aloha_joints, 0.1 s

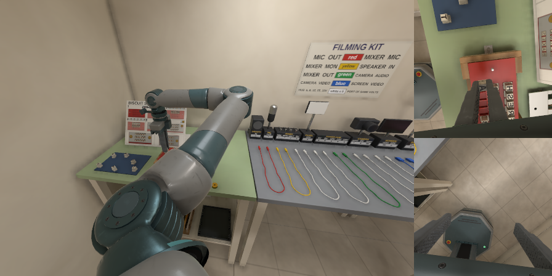R joints 117 29 -91 107 -63 95 -101, 514 -96 257, 0 0 -100, 0 -100 0, 128. L joints 103 25 83 113 79 87 4, 210 700 112, 0 1 -100, 61 80 1, 15. Torso joints 618. Base. Head 60 31. Camera 100 80 527, 43 74 -51, 86 -50 0
[1.802, 0.429, 1.441, 1.975, 1.380, 1.512, 0.077, 0.11, 2.050, 0.507, -1.580, 1.865, -1.105, 1.661, -1.764, 1.00, 0.618, 0.000, 0.000, 0.000, 1.045, 0.535]

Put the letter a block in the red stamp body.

[1.775, 0.276, 1.464, 2.051, 1.372, 1.531, 0.141, 0.00, 2.051, 0.507, -1.579, 1.865, -1.105, 1.660, -1.763, 1.00, 0.618, 0.000, 0.000, 0.000, 1.044, 0.535]
